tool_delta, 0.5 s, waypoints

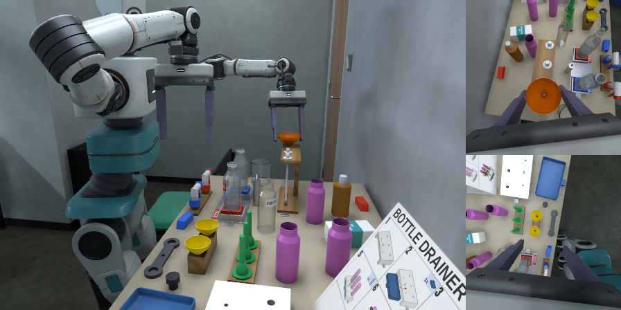R -114 179 776, -1 100 -7, -98 0 18, 103. L 197 274 1136, 2 92 -39, -100 -1 -8, 83. Base. Camera 483, 0 28 96, 100 1 0

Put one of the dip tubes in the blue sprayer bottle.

R500500500 L501500500500500500520 B500500500
